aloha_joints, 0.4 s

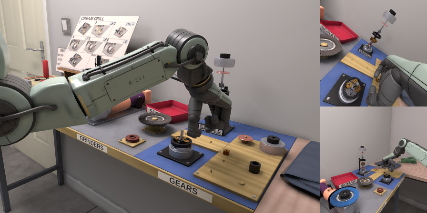R joints 36 7 106 12 -78 -18, 543 -256 60, 0 1 -100, 96 -27 0, 15, tips 22 33 128, 23 80 130, 7 52 89, -13 49 80. Torso joints 745. Base. Camera -44 -458 324, 83 48 -30, 51 -86 5
[0.622, 0.124, 1.847, 0.215, -1.363, -0.322, 0.13, 0.022, 0.033, 0.128, 0.023, 0.080, 0.130, 0.007, 0.052, 0.089, -0.013, 0.049, 0.080, 0.745, 0.000, 0.000, 0.000]

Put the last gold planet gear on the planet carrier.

[0.578, 0.165, 1.789, 0.015, -1.305, -0.018, 0.13, 0.022, 0.032, 0.129, 0.023, 0.080, 0.130, 0.007, 0.052, 0.089, -0.013, 0.049, 0.080, 0.746, 0.000, 0.000, 0.000]
